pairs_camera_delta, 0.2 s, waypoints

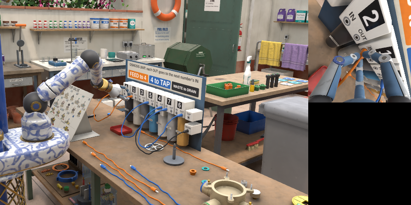R -173 -36 2152, 67 35 66, 74 -25 -62, 7, tips 0 -7 146, 14 8 146, -9 5 147. Base. Camera 741, 4 -96 -26

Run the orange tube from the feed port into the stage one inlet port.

position x=+14 y=-2 z=+7 rotation rx=-0.2 ry=+0.9 rz=+0.3 grip=+10 thumb thumb_x=+0 thumb_y=+21 thumb_z=-13 index index_x=-26 index_y=-15 index_z=-17 middle middle_x=+28 middle_y=-16 middle_z=-21 | base forward=+0 left=+0 turn_left=+0.0
